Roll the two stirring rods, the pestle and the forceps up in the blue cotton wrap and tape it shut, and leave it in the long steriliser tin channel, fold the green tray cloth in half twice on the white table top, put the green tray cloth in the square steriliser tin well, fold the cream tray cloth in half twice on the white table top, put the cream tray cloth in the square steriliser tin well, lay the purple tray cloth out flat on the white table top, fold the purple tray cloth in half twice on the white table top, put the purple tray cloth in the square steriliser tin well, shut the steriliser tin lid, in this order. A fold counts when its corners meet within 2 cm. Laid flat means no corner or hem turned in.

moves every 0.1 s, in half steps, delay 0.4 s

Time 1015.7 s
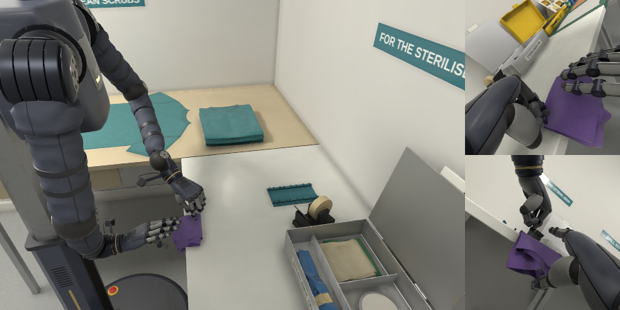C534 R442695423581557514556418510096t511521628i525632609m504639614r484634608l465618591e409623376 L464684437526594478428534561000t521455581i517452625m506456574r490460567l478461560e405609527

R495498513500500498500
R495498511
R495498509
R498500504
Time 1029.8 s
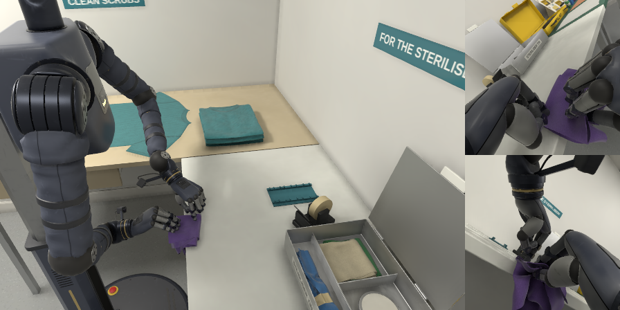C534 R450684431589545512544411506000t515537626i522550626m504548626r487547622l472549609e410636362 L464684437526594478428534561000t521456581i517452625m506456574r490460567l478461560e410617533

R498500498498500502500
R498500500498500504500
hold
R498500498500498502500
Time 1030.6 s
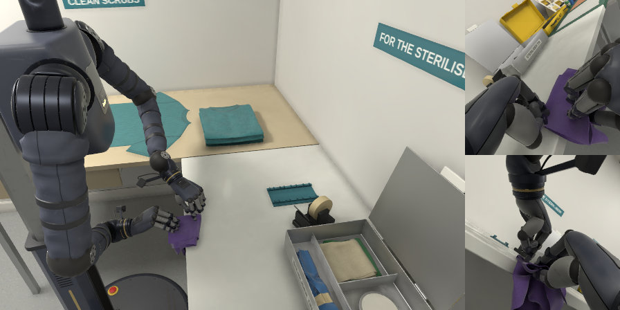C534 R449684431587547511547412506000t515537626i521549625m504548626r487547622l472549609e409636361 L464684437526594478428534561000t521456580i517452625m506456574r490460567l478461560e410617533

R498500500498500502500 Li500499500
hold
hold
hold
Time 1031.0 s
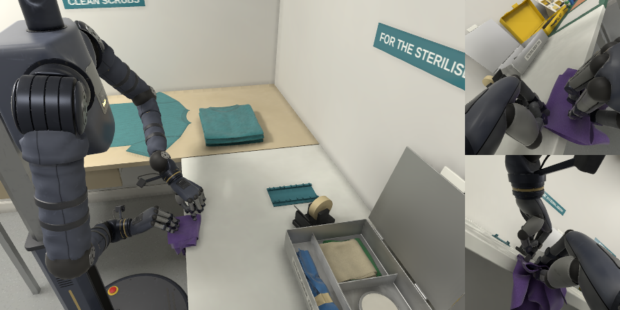C534 R449685431586549512549413506000t515537626i521549625m504548626r487547622l472549609e409636360 L464684437526594478428534561000t521456580i517452624m506456574r490460567l478461560e410617533

Li499497501
hold
hold
Li499497501
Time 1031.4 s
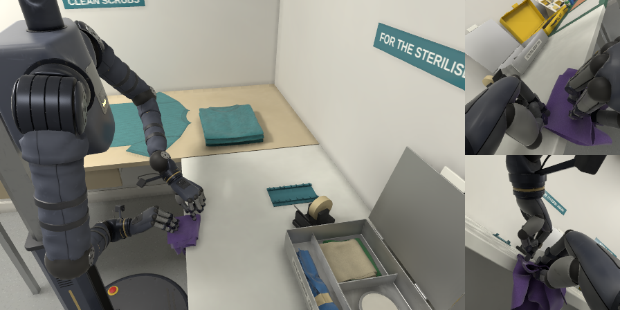C534 R449685431586550512549413507000t515537626i521549625m504548626r487547622l472549609e409636360 L464684437526594478428534561000t521456580i518454624m506456574r490460567l478461560e410617533

Li499497501
Li499497501
Li499497501
hold
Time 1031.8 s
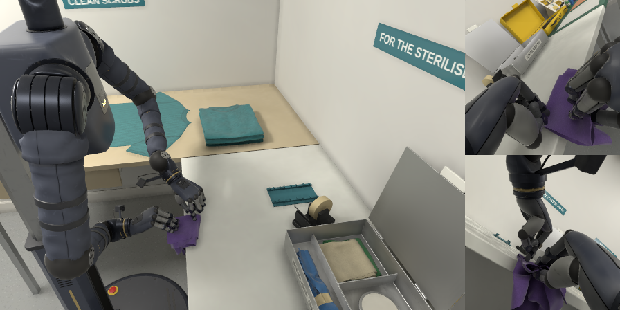C534 R449685431586550512549413507000t515537626i521549625m504548626r487547622l472549609e409636360 L464684437526594478428534561000t521456580i517453624m506456574r490460567l478461560e410617533

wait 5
R500496500500500502500
R502494500500498504500
R502492500499498506500
R502492498499500506500
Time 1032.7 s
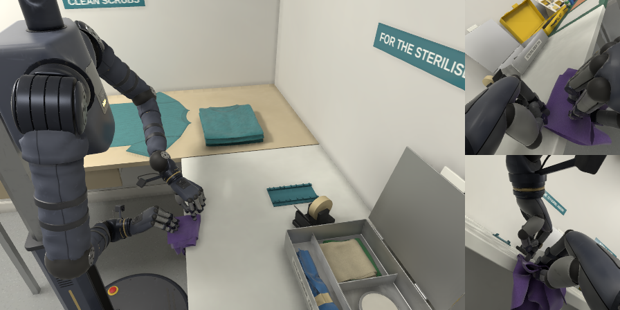C534 R449685431586550512549413507000t515537626i521549625m504548626r487547622l472549609e409636360 L464684437526594478428534561000t521456581i517452625m506456574r490460567l478461560e410617533

R502492498500500504500
R500494500500498504500
R500494502499498506500
R502492500
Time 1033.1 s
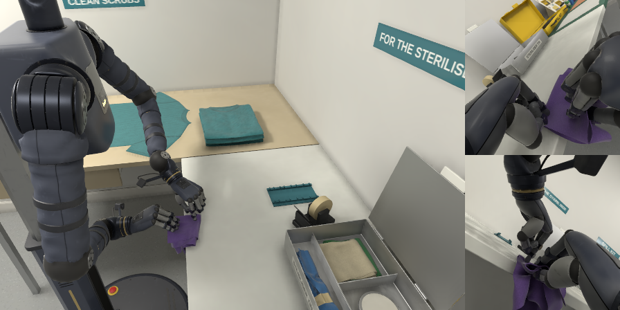C534 R449683431584553512552415508000t515537626i521549625m504548626r487547622l472549609e410635358 L464684437526594478428534561000t521455581i517452625m506456574r490460567l478461560e410617533

R502492500498500504500
R502494500499498506500
R502494500 Li499499500
R502494500500500504500
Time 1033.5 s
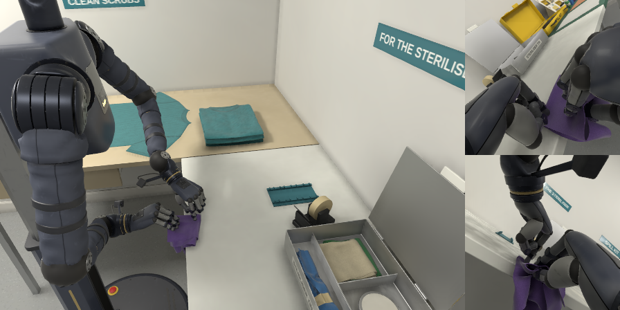C534 R450682431582556512555417508000t515537625i521549625m504548626r487547622l472549609e410635355 L464684437526594478428534561000t521455581i517452625m506456574r490460567l478461560e410617533

R502494502501500506500
R502494500499498506500
R502494500498498504500 Li499500500
R504494500498500504500 Li500501500
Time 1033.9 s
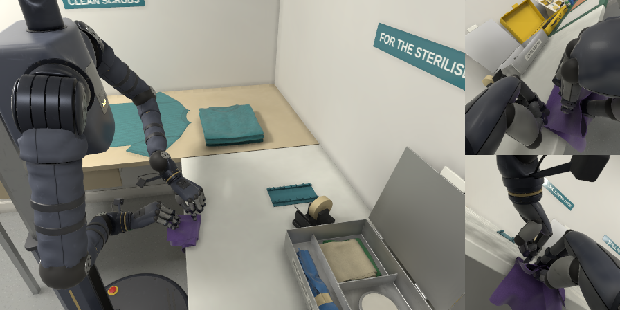C534 R450681431580559513558419509000t515537626i521549625m504548626r487547622l472549609e410634353 L464684437526594478428534561000t521455580i517452625m506456574r490460567l478461560e410617533

R504496500498500504500
R502496502500500504500 Li500499500
R502494502500500504500
R502494500499498506500
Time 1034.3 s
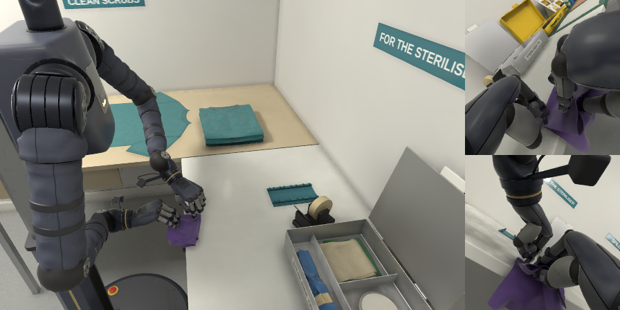C534 R451680431577562513561422510000t515537625i521549625m504548626r487547622l472549609e411634351 L464684437526594478428534561000t521455581i517452625m506456574r490460567l478461560e410617533

R504494500
R504494500500500504500 Li499497501
hold
hold
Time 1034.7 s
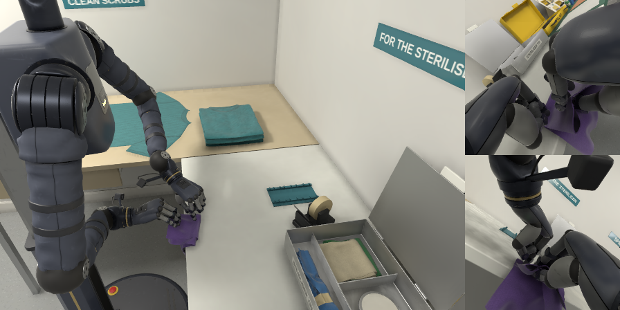C534 R451679431575565513564424511000t515537625i521549625m504548626r487547622l472549609e411633350 L464684437526594478428534561000t521456580i517453624m506456574r490460567l478461560e410617533

hold
hold
hold
hold
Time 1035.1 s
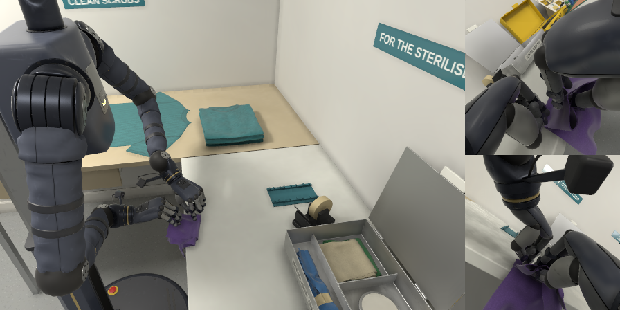C534 R452678431573567513566426511000t515537625i521549625m504548626r487547622l472549609e411633349 L464684437526594478428534561000t521456580i517452624m506456574r490460567l478461560e410617533

hold
hold
hold
hold
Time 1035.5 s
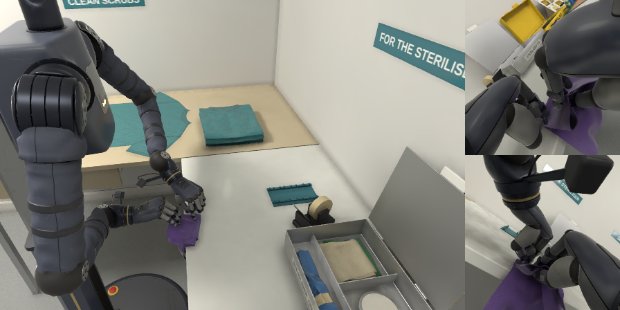C534 R452678431573567513566426511000t515537625i521549625m504548626r487547622l472549609e411633349 L464684437526594478428534561000t521456580i517452625m506456574r490460567l478461560e410617533

hold
hold
hold
hold
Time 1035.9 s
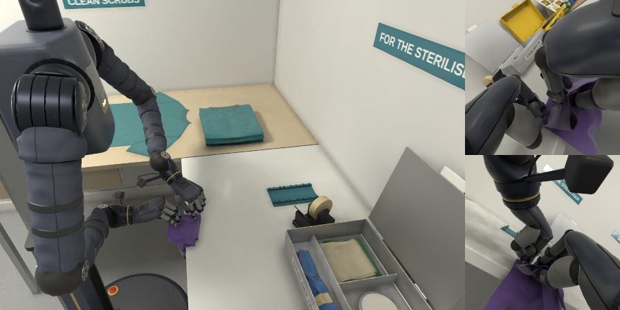C534 R452678431573567513566426511000t515537625i521549625m504548626r487547622l472549609e411633349 L464684437526594478428534561000t521456580i517452625m506456574r490460567l478461560e410617533

hold
hold
hold
hold
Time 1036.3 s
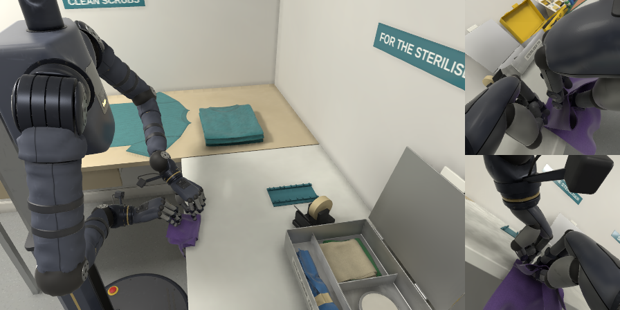C534 R452678431573567513566426511000t515537625i521549625m504548626r487547622l472549609e411633349 L464684437526594478428534561000t521456580i517452625m506456574r490460567l478461560e410617533

hold
hold
hold
hold
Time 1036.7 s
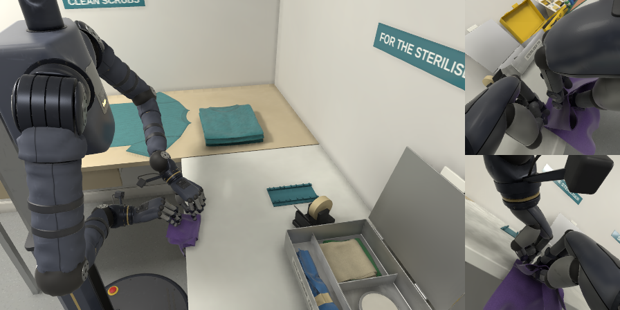C534 R452678431573567513566426511000t515537625i521549625m504548626r487547622l472549609e411633349 L464684437526594478428534561000t521456580i517452625m506456574r490460567l478461560e410617533

hold
hold
hold
hold
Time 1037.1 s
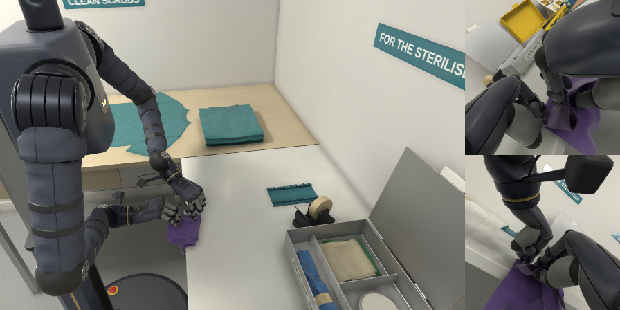C534 R452678431573567513566426511000t515537625i521549625m504548626r487547622l472549609e411633349 L464684437526594478428534561000t521456580i517452625m506456574r490460567l478461560e410617533

hold
L502488502
R500498500498500502500 L503476508
R502494500498500504500 L504468516
R504492502498500504500 L505466526i500501500
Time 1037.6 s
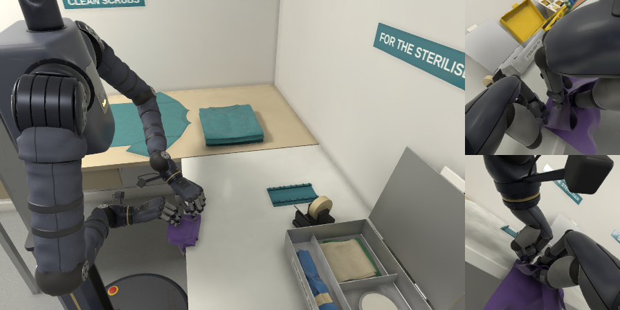C534 R452678431573567513566426511000t515537625i521549625m504548626r487547622l472549609e411633349 L464684437526594478428534561000t521456580i517452625m506456574r490460567l478461560e410617533

R504490502499500506500 L506472540
R504486502499500506500 L505480552
R502484502499500506500 L506482560e486462542
R504484502499500506500 L504482560e484460540
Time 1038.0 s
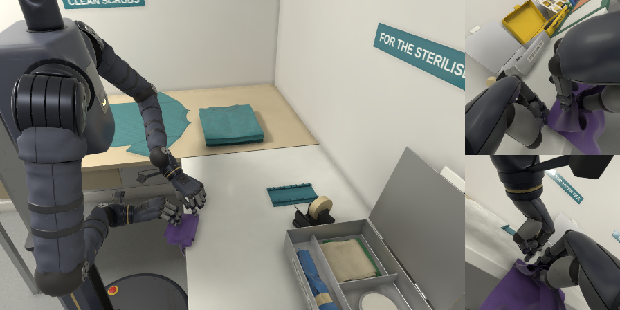C534 R452677431572568512567427511000t515537625i521549625m504548626r487547622l472549609e411633348 L465680439526594478428534561000t521456580i517451625m506456574r490460567l478461560e411615536

R506484501499500508500 L506484560e480462536
R508482501499498508500 L506486558e479464532
R512482501499498512500 L504488556
R516480502497498514500 L504490554
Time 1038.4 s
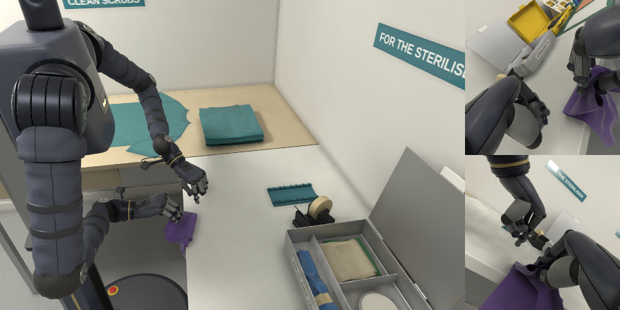C534 R453675432569571512570430512000t515537625i521549625m504548626r487547622l472549609e411632347 L466674449526594478428534561000t521455580i517452624m506456574r490460567l478461560e409607544

R519478504496498517500 L506492554
R521478504496498517500 L503494552
R521478504498498516500 L503496550
R521478504498498516500 L503496548
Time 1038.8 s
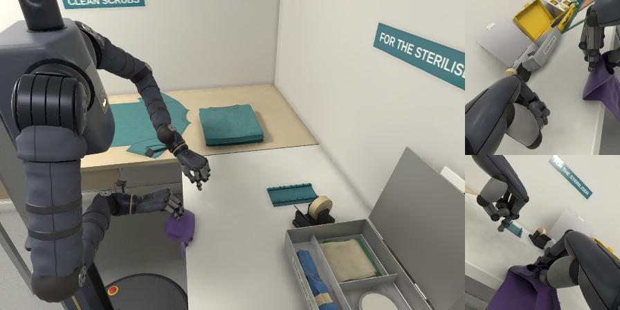C534 R454671432563576512575436513000t515537625i521549625m504548626r487547622l472549609e412631344 L467671462526594478428534561000t521455580i517452624m506456574r490460567l478461560e404599552

R521482504498498516500 L502496540
R521486504497498514500 L501496530
R521490504495498513500 L502498518
R521492504497498512500 L501500510
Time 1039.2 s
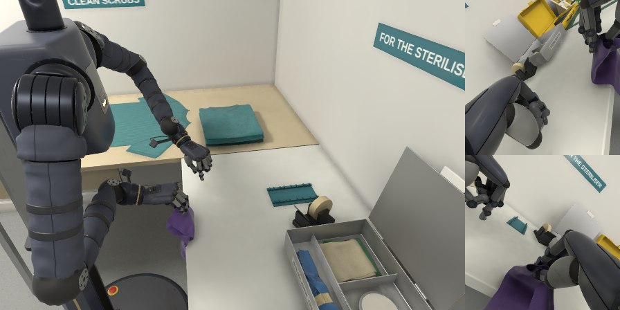C534 R458667433553584510583446516000t515537625i521549625m504548626r487547622l472549609e414631343 L468670474526594478428534561000t521455580i517452624m506456574r490460567l478461560e398593556

R521494504497498512500 L500500504
R522496504497498512500 L500500502
R521496504497498512500e525502507
R521494504497498510500 L500500502
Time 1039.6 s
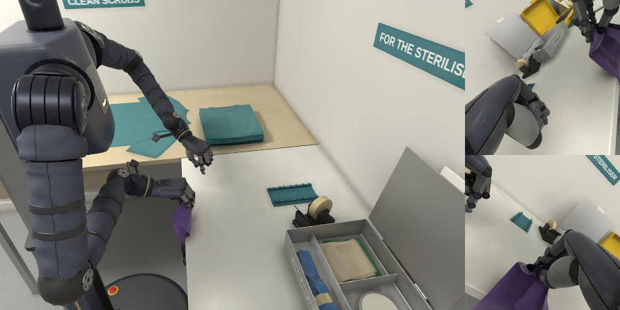C534 R462664433543590509588456519000t515537625i521549625m504548626r487547622l472549609e417631343 L469669481526594478428534561000t521455580i517452624m506456574r490460567l478461560e395590558

R521496504497498510500
R521496504497498512500 L500500502
R519496504497500510500
R515496505499500508500
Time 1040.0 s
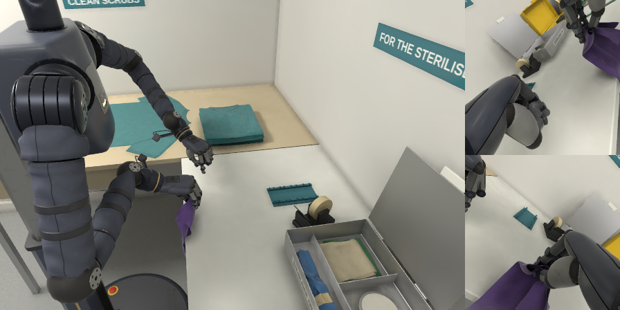C534 R467663434534594508591465521000t515537625i521549625m504548626r487547622l472549609e421632344 L469669482526594478428534561000t521455580i517452624m506456574r490460567l478461560e395590558

R508498501
hold
L500500500
hold
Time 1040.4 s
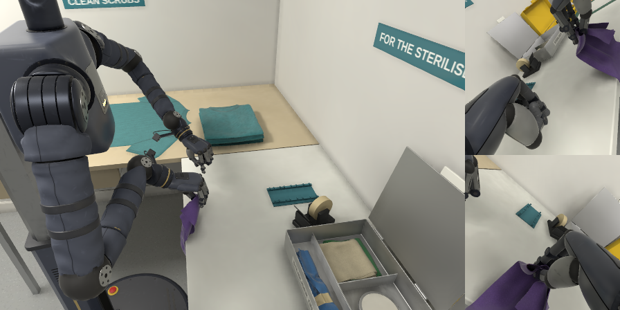C534 R471662435526596506594474523000t515537625i521549625m504548626r487547622l472549609e425632346 L469669482526594478428534561000t521455580i517452624m506456574r490460567l478461560e395590558

hold
hold
hold
R500500500
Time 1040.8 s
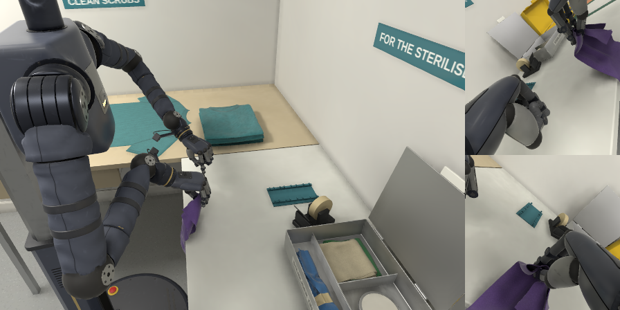C534 R472662435524597506594475523000t515537625i521549625m504548626r487547622l472549609e426632347 L469669482526594478428534561000t521455580i517452624m506456574r490460567l478461560e395590558

hold
hold
hold
R504500502498496504500
R510502503497494506500
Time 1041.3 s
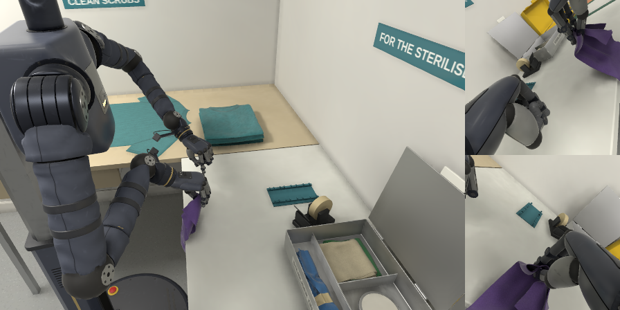C534 R472662435524597506594475523000t515537625i521549625m504548626r487547622l472549609e425632347 L469669482526594478428534561000t521455580i517452624m506456574r490460567l478461560e395590558

R514502503497492508500
R514504503497492508500
R512504503497490508500
R512502503497490508500
R514502503497492508500
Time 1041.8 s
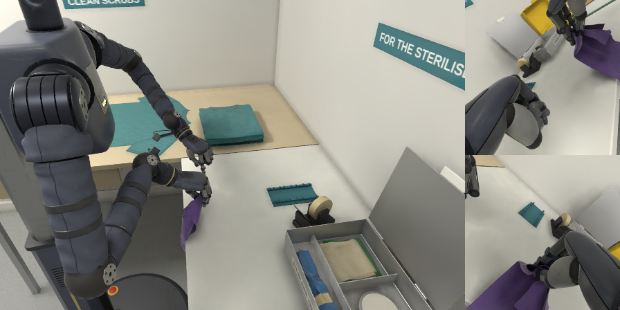C534 R473662436521598505594478525000t515537625i521549625m504548626r487547622l472549609e427632347 L469669482526594478428534561000t521455580i517452624m506456574r490460567l478461560e395590558

R514504503497492508500
R512504503497490508500
R515502505497490508500
R515502505497492508500
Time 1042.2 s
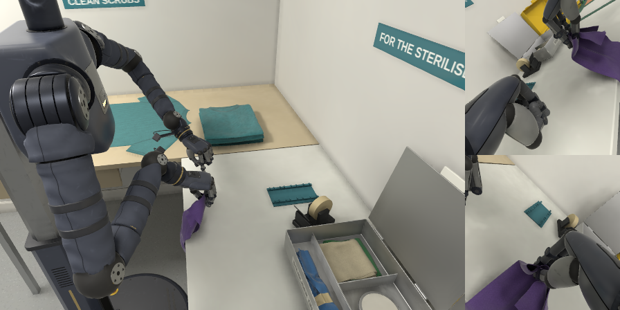C534 R475663436515599504593485533000t515537625i521549625m504548626r487547622l472549609e432631347 L469669482526594478428534561000t521455580i517452624m506456574r490460567l478461560e395590558

R512504503497492508500
R512504503497492508500
R515504505497492508500
R515504505497490508500
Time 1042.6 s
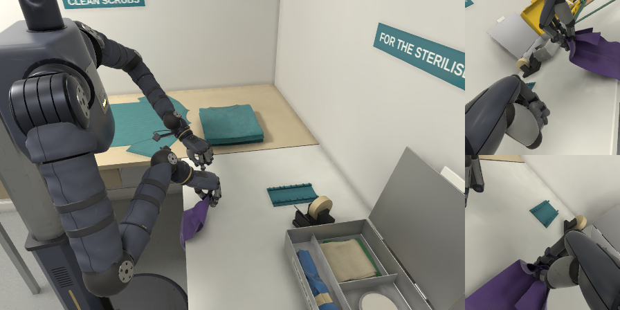C534 R478664437508600502592492539000t515537625i521549625m504548626r487547622l472549609e437631347 L469669482526594478428534561000t521455580i517452624m506456574r490460567l478461560e395590558

R515504505497490508500
R515506505497492506500
R515506505495492507500
R515506505495492509500
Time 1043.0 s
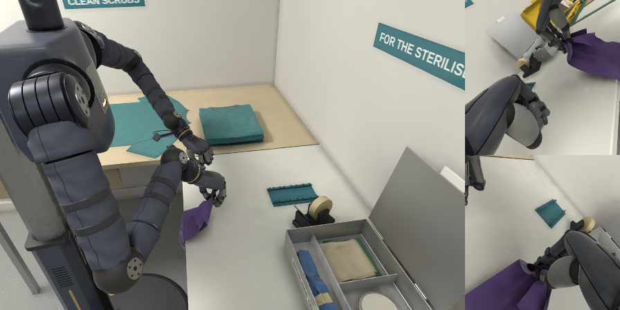C534 R481665438501600500589499545000t515537625i521549625m504548626r487547622l472549609e441630348 L469669482526594478428534561000t521455580i517452624m506456574r490460567l478461560e395590558

R515506505495492509500e527492507
R515508505495492507500e527492507
R515508505495492507500
R513508505495492509500
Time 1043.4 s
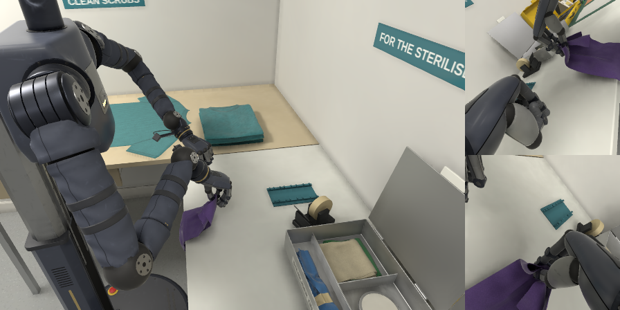C534 R484666438496600497586505551000t515537625i521549625m504548626r487547622l472549609e446629349 L469669482526594478428534561000t521455580i517452624m506456574r490460567l478461560e395590558

R513506505495490509500
R515506505495490507500
R515508505495492507500
R515508505495492507500
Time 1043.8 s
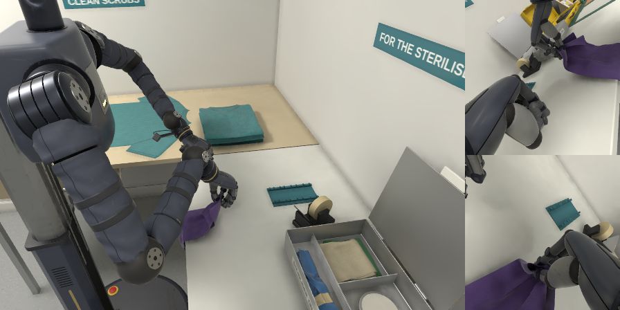C534 R487668439490599492582512556000t515537625i521549625m504548626r487547622l472549609e452627351 L469669482526594478428534561000t521455580i517452624m506456574r490460567l478461560e395590558

R513508505495492507500
R513506505497492506500
R510504503497494506500
hold
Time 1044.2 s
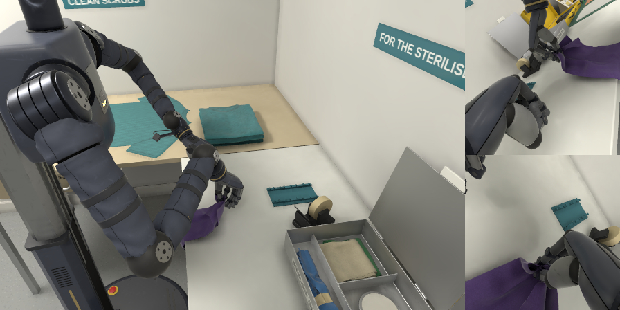C534 R490670440485598487577520561000t515537625i521549625m504548626r487547622l472549609e456626354 L469669482526594478428534561000t521455580i517452624m506456574r490460567l478461560e395590558

hold
R500500500
hold
hold
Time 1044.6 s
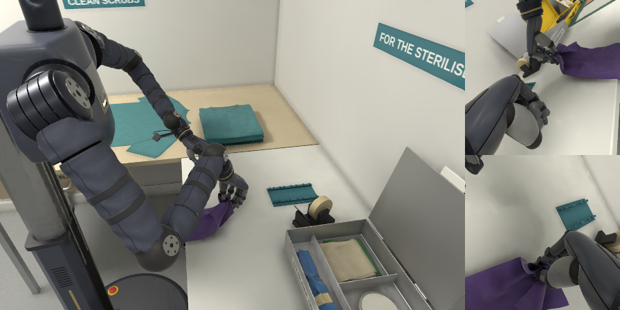C534 R492671441481597483572526564000t515537625i521549625m504548626r487547622l472549609e459625357 L469669482526594478428534561000t521455580i517452624m506456574r490460567l478461560e395590558

hold
hold
hold
hold
